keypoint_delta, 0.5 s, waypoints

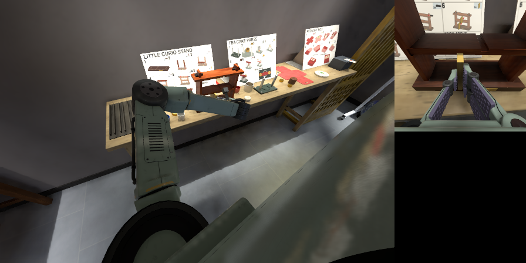R 106 467 636, -31 43 85, 94 1 34, 9. Base. Camera 1328, 0 76 65, 100 0 0

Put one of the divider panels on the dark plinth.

R493501518509498503492498497 B500500500
